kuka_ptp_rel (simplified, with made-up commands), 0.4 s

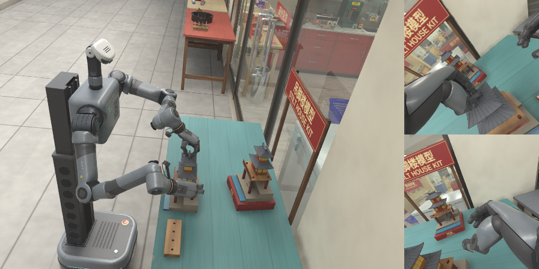R joints 5 31 21 116 65 -72 40, 576 -334 280, 24 78 -58, 96 -29 1, 39, tips 16 19 124, 26 74 124, 6 74 125, -13 40 67. L joints 76 19 -65 101 39 -99 88, 541 -138 299, 4 -1 -100, -100 -1 -4, 7, tips 17 -33 123, 24 -57 125, 6 -56 124, -13 -42 56. Torso joints 708. Base. Camera 561 -1429 1273, 2 84 -55, 99 5 11

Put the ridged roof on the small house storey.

R: GRIP(38.9)
L: PTP_REL {A1 -0.46, A2 -0.06, A3 -0.44, A4 0.10, A5 -0.49, A6 0.09, A7 0.45}
L: GRIP(0.0)
